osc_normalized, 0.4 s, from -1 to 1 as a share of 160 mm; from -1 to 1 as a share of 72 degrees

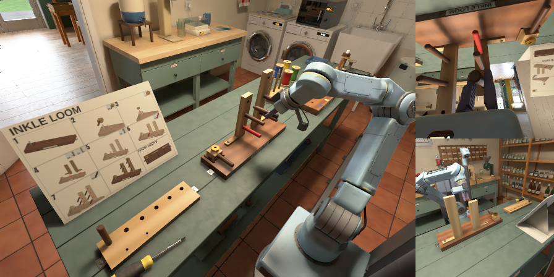R 399 -26 200, 54 1 -84, -8 100 -4, 14. Camera 140 576 601, 51 -57 -65, -72 -70 5

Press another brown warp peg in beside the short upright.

[0.116, -0.032, 0.003, 0.018, -0.002, -0.042, 1.00]
